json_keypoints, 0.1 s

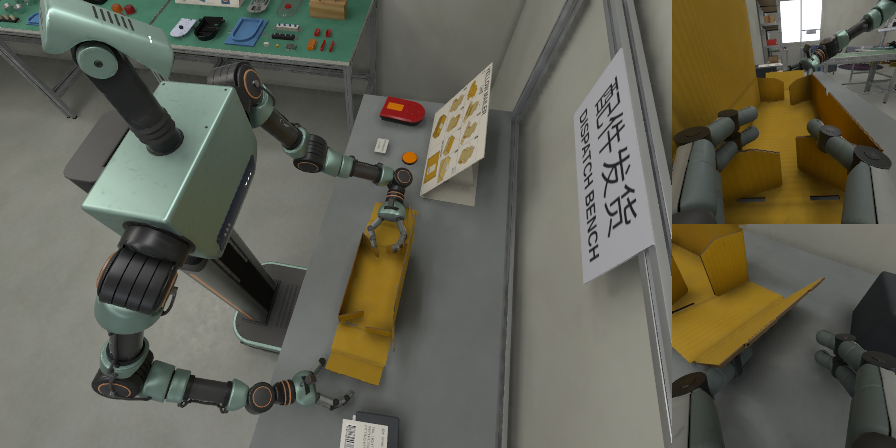R 397 -294 24, 80 39 -46, 51 -84 18, 66, tips 0 -43 145, 12 41 147, -12 41 146. L 452 112 87, -6 -99 -12, -99 8 -12, 50, tips 0 33 145, 12 -35 146, -12 -34 146. Base. Camera 485 -343 1076, -18 44 -88, 97 22 -9
{"right": {"points": [301.7, -340.4, 79.4, 375.4, -257.4, 16.4, 419.5, -330.2, 31.6], "thumb": [0.0, -42.7, 145.1], "index": [11.5, 41.0, 146.9], "middle": [-11.5, 40.7, 146.4]}, "left": {"points": [459.5, 231.1, 101.4, 417.2, 114.9, 82.5, 486.9, 109.5, 91.0], "thumb": [0.0, 32.9, 145.2], "index": [11.5, -34.8, 146.3], "middle": [-11.5, -34.4, 146.3]}, "base": [0.0, 0.0, 0.000]}

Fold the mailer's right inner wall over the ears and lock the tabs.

{"right": {"points": [304.3, -325.8, 96.1, 378.2, -238.6, 39.4, 420.9, -313.7, 45.8], "thumb": [0.0, -43.3, 145.1], "index": [11.5, 40.7, 146.9], "middle": [-11.5, 41.1, 146.4]}, "left": {"points": [457.1, 232.0, 92.2, 413.2, 115.9, 73.9, 486.0, 110.4, 80.7], "thumb": [0.0, 35.7, 145.6], "index": [11.5, -34.3, 146.2], "middle": [-11.5, -34.6, 146.6]}}
